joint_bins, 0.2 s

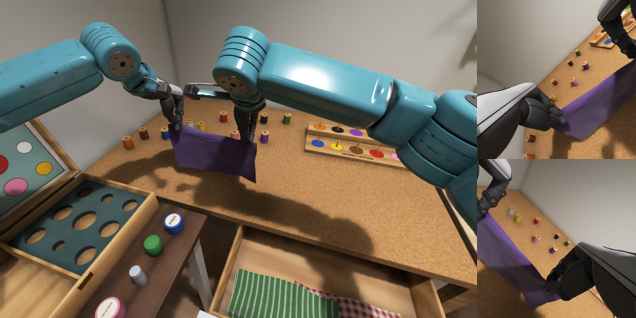R joints 107 9 -79 81 54 -99 83, 615 -20 978, 0 0 -100, 96 -29 0, 0, tips 15 33 124, 21 44 123, 6 43 123. L joints 106 34 -80 82 72 -70 32, 666 161 977, 0 0 -100, -96 29 0, 0, tips 11 -57 119, 21 -42 122, 4 -69 123. Torso joints 198. Base. Head 0 40. Camera 202 1 1260, 76 0 -65, 0 -100 0

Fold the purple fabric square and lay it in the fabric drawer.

128 127 128 127 128 128 128 0 128 128 128 128 128 128 128 128 128 128 128 128 128 128 128 128 0 128 128 128 128 128 128 128 128 128 128 113 130 109 128 128
